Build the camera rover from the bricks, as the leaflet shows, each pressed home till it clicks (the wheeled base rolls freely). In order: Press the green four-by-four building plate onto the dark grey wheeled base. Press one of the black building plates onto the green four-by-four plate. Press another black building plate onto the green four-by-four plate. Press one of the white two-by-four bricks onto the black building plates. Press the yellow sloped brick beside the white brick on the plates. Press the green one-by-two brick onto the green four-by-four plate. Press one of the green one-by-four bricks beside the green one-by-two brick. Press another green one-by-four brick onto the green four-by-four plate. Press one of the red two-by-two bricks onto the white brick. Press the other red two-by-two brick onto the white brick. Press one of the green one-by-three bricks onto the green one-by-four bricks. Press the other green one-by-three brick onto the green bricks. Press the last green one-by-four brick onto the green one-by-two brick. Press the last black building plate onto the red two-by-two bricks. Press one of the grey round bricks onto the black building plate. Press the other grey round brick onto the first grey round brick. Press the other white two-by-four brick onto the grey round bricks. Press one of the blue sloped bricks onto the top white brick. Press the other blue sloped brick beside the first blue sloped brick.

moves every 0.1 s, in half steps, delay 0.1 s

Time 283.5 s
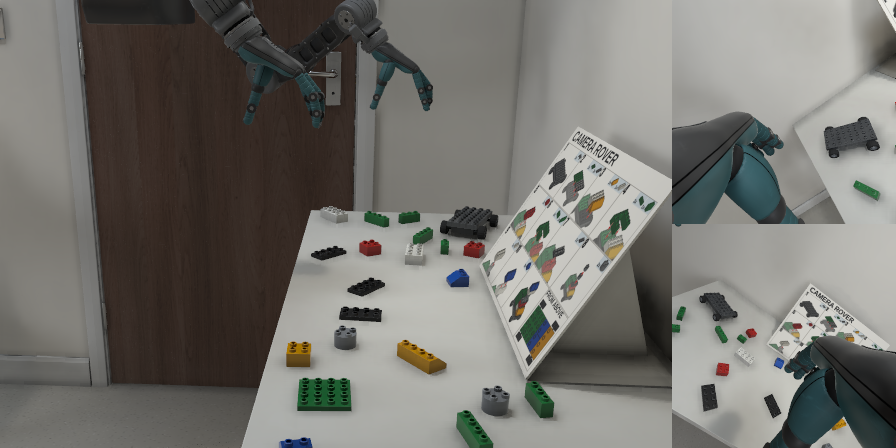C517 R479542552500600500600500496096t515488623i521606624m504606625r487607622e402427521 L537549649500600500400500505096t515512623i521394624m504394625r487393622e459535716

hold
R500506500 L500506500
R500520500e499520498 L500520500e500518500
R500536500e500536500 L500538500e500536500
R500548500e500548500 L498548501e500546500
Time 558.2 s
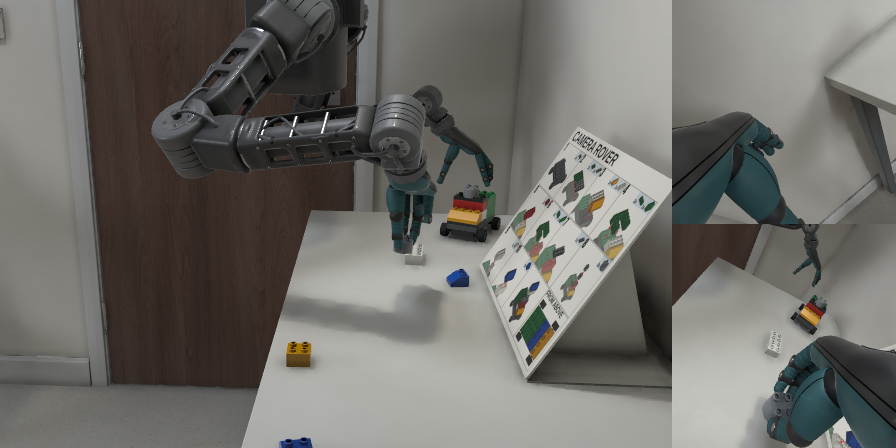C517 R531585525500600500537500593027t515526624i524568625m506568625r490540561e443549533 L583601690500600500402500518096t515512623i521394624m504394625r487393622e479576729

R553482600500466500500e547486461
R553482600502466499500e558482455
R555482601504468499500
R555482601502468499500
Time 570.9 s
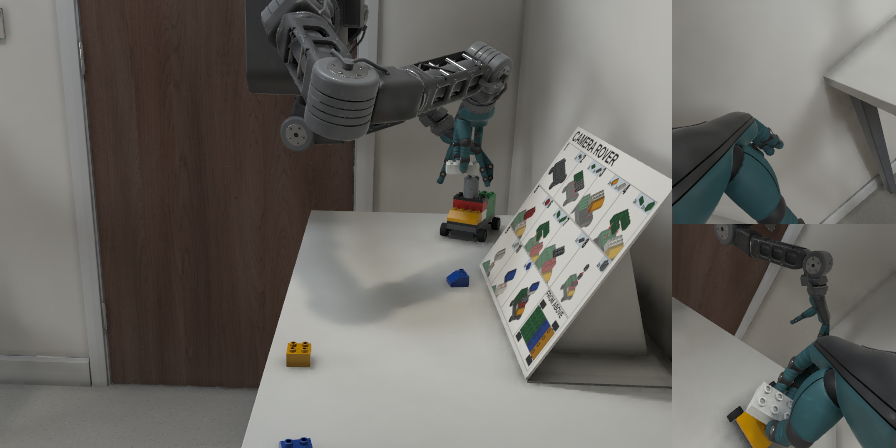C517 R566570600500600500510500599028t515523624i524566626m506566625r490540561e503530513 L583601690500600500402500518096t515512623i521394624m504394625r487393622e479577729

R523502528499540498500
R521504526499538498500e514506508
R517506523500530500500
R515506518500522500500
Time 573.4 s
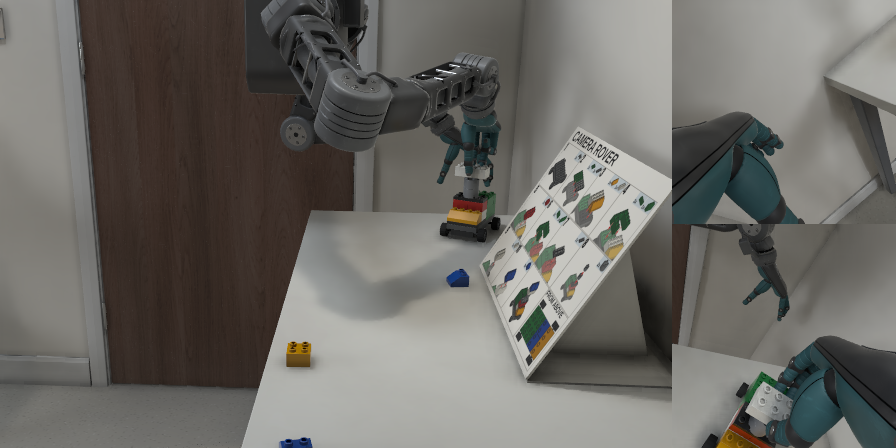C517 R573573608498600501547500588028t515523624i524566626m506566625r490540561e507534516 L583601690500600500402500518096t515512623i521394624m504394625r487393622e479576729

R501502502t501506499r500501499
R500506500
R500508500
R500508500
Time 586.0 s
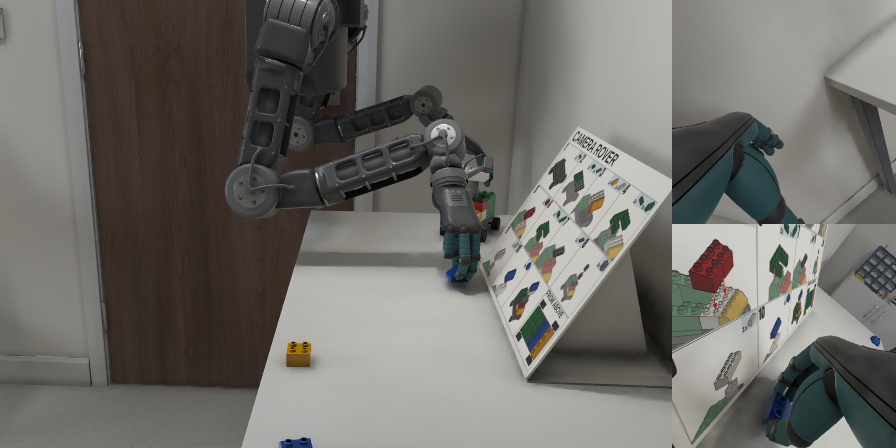C517 R556601537500600500511500401028t515523625i524566626m507567626r490540564e465579567 L583601690500600500402500518096t515512623i521394624m504394625r487393622e479576729

R521422562502476499500r500501498e533504485
R523430579500468500500
R526438586500466500500
R529442589501464502500e553514533
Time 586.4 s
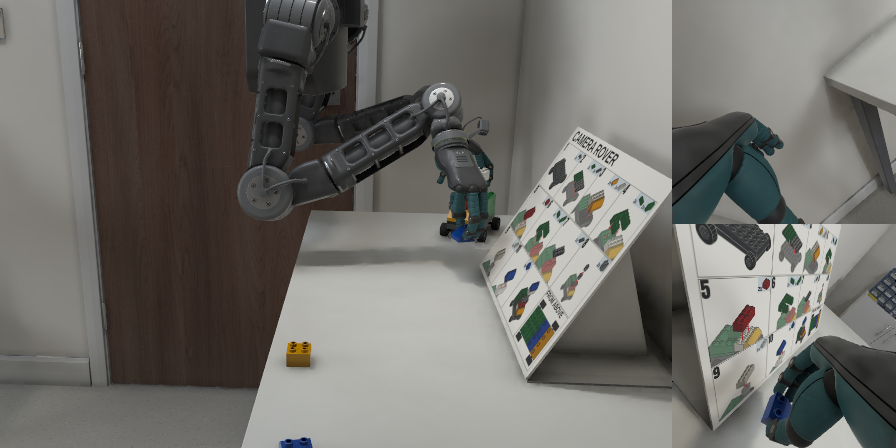C517 R560586548500600500527500404028t515523625i524566626m507567626r490541561e472579564 L583601690500600500402500518096t515512623i521394624m504394625r487393622e479576729

R532444591503464501500e560522580
R535444594502464499500e560522608
R533448594500464500500e557512605
R531450593500464500500e552502592
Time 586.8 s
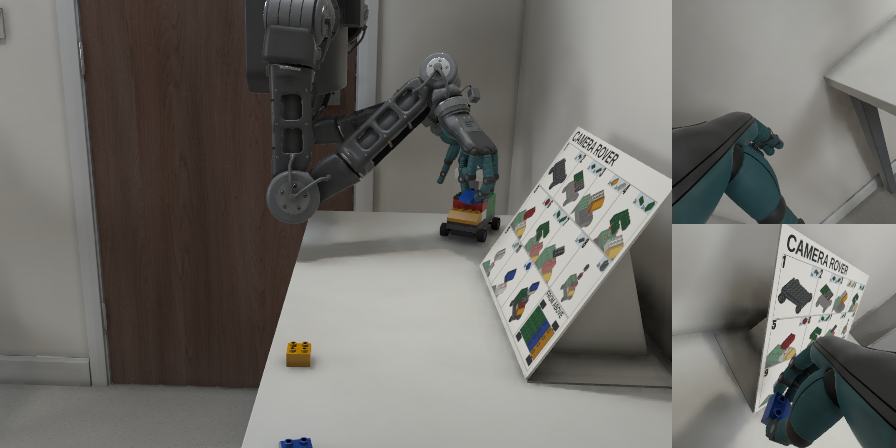C517 R566574567500600500551500414028t515523625i524566626m507567626r490541561e483583577 L583601690500600500402500518096t515512623i521394624m504394625r487393622e479576729

R526460593500464500500e539498571
R523472594502462499500e528496547
R520484597502462499500e521496522
R521494597502462499500e522498502
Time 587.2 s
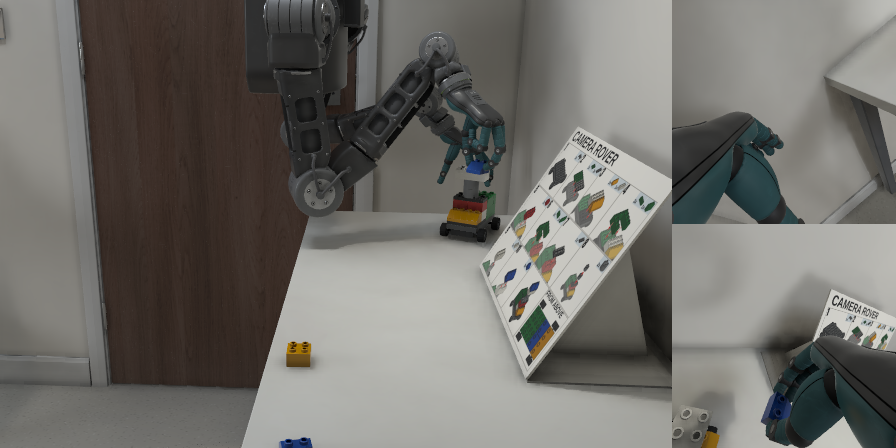C517 R572566587500600500572500430028t515523625i524566626m507567626r490541561e492583592 L583601690500600500402500518096t515512623i521394624m504394625r487393622e479576729

R521502584500466500500e522498485
R516506565500474500500e521498475
R509506541502482499500e515498477
R504506518
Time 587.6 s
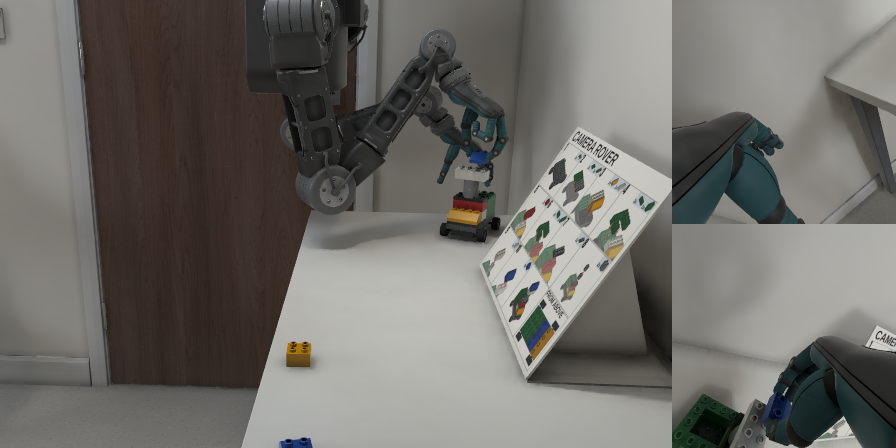C517 R576566605500600499586500450028t515523625i524566626m507567626r490541561e497582590 L583601690500600500402500518096t515512623i521394624m504394625r487393622e479576729

hold
hold
hold
R500504496500504500500
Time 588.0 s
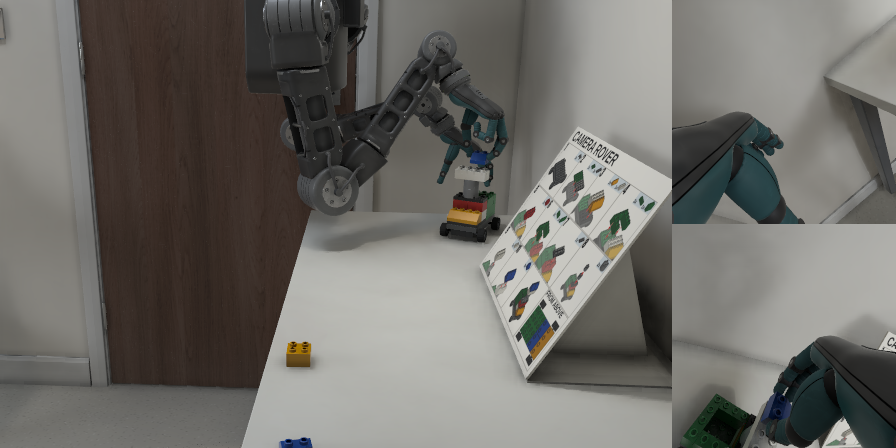C517 R576566607500600500588500453028t515523625i524566626m507567626r490541561e498582589 L583601690500600500402500518096t515512623i521394624m504394625r487393622e479576729

R502508493500508500500
R502510495
R501510497
R500510500
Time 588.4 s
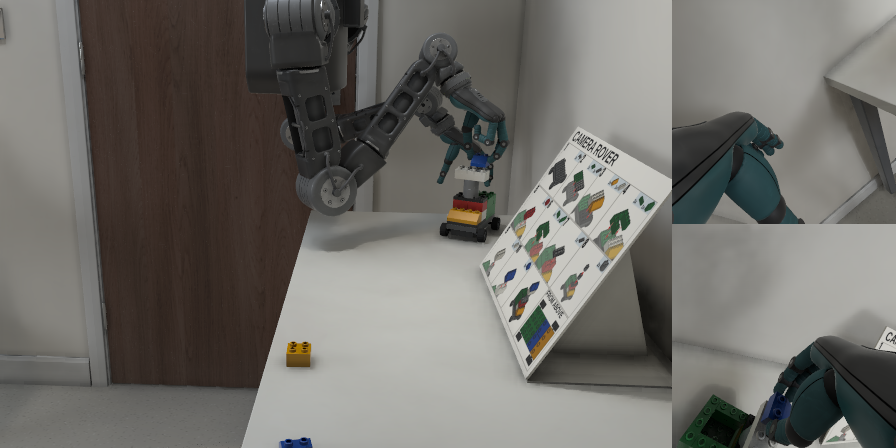C517 R577568606500600500586500450028t515523625i524566626m507567626r490541561e497582589 L583601690500600500402500518096t515512623i521394624m504394625r487393622e479576729

R500510500
hold
hold
R500502500
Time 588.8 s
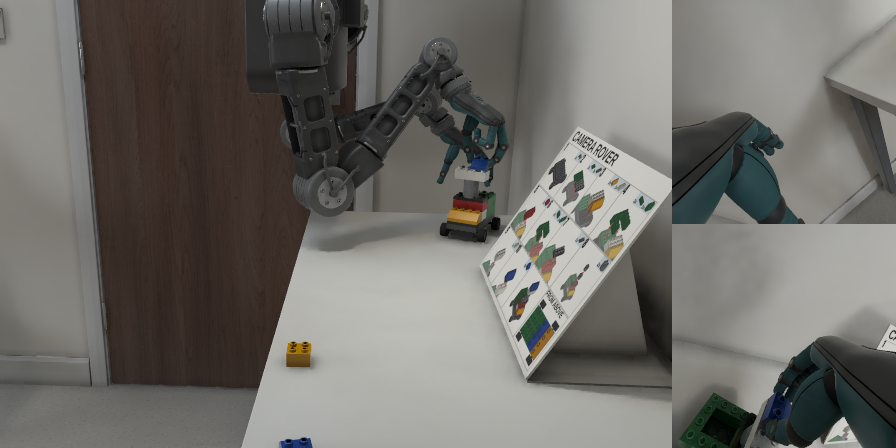C517 R577569606500600500586500450028t515523625i524566626m507567625r490541561e495582588 L583601690500600500402500518096t515512623i521394624m504394625r487393622e479576729

hold
hold
hold
Ri500496499r500500499
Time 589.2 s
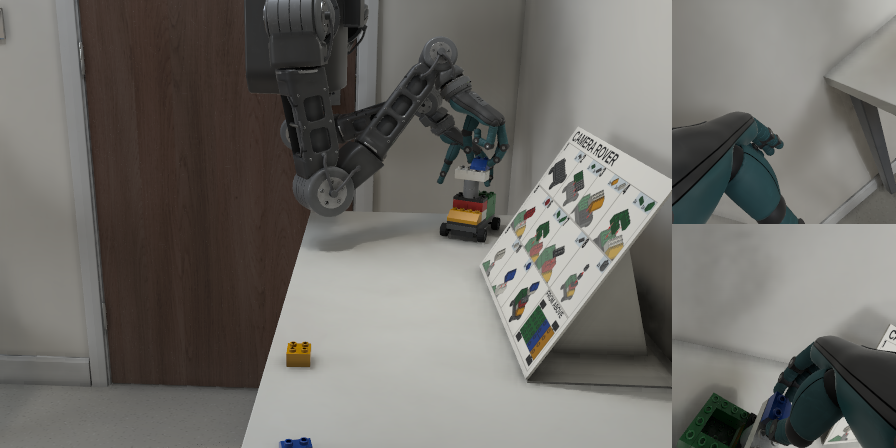C517 R577569606500600500586500450028t515523625i524566626m507567625r490541561e495582588 L583601690500600500402500518096t515512623i521394624m504394625r487393622e479576729

R500500500t500503500i500498500m500499500
Rt500499500i500501500m500501500r500500501
Rt500498500i500503500m500503500r500500501
Rt500496500i500505500m500505500
Rt500491500i500511500m500510500r500500501
Rt500494500m500508500r500499503
Rt500497499i500505499r500499503
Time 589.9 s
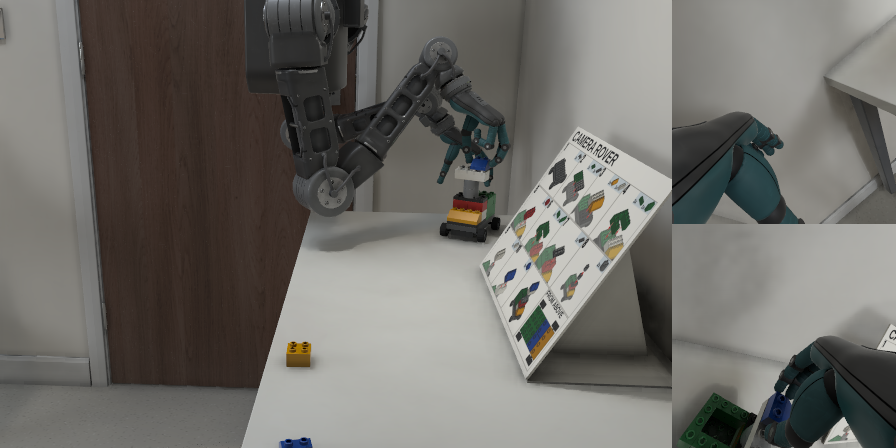C517 R577569606500600500586500450039t515518625i524572626m507573626r490541562e495582588 L583601690500600500402500518096t515512623i521394624m504394625r487393622e479576729

Rt500501499r500499503
hold
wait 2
R500498500
R500494500
